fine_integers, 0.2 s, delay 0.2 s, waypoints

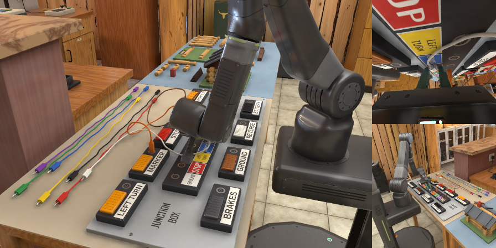R 363 49 51, -5 -76 -64, 100 -7 0, 21. Base. Camera 181 868 532, 26 -85 -46, -95 -30 0
36263,4886,5095,17700,16541,-8231,2078,0,0,0

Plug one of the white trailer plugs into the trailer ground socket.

36187,4712,5053,17712,16557,-8241,2078,-47,-4,1
